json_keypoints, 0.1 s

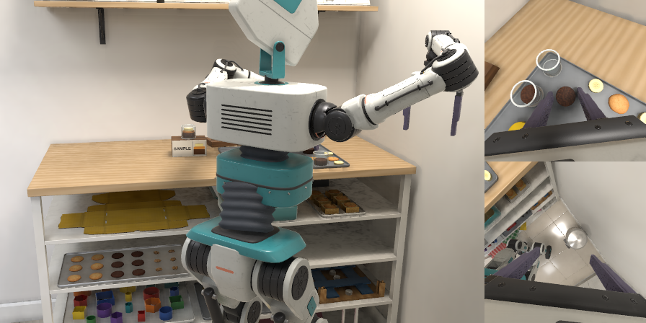R 340 -399 234, 0 0 -100, 0 -100 0, 128. L 662 153 32, 50 -3 -87, -6 -100 0, 61. Base. Camera -1274 -777 560, 81 53 -27, 55 -84 1
{"right": {"points": [339.7, -399.1, 354.0, 339.7, -325.1, 234.0, 339.7, -473.1, 233.9]}, "left": {"points": [602.5, 156.9, 135.7, 659.5, 112.8, 31.6, 664.7, 193.4, 31.7]}, "base": [0.0, 0.0, 0.000]}

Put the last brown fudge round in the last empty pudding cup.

{"left": {"points": [601.8, 157.6, 135.2, 660.1, 121.1, 31.7, 664.2, 185.7, 31.4]}, "base": [-0.1, 0.0, 0.000]}
